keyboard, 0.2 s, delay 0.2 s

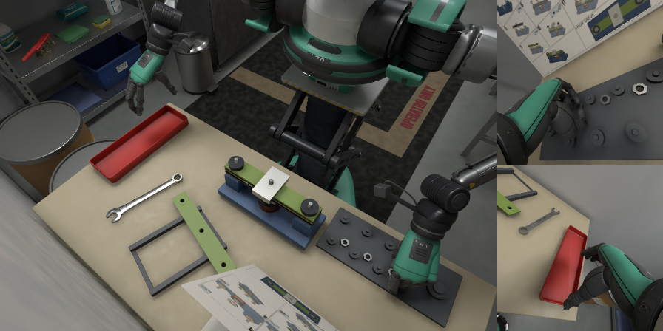R -276 586 669, 1 100 -1, -74 1 -67, 96, tips 15 -12 123, 21 106 124, 4 106 125, -13 107 122, -28 104 102. L 292 698 215, 0 100 0, 40 0 92, 3, tips 18 -34 105, 18 -59 107, 6 -45 63, -10 -43 56, -22 -42 51. Base. Camera 1542, -2 80 60, 100 3 0

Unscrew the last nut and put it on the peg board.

L> x1 thumb -1 9 3 index -2 -10 4
